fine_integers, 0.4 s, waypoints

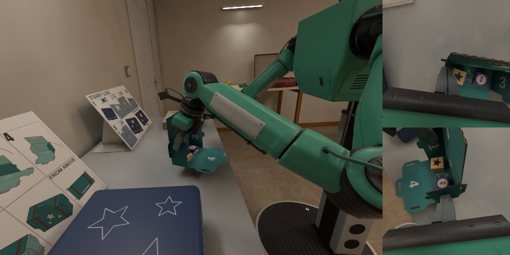R 590 110 105, 25 59 -77, 92 -40 0, 0. L 641 255 118, 40 -13 -91, -31 -95 0, 1. Base. Camera 531 742 357, 12 -93 -34, -99 -11 -6
58973,10965,10508,-22127,-14515,-7986,0,64087,25454,11803,29637,-4706,6572,57,0,0,0

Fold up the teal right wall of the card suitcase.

57583,8002,10204,-21394,-14061,-8983,0,64061,25389,11815,29603,-4700,6558,29,5,0,-1
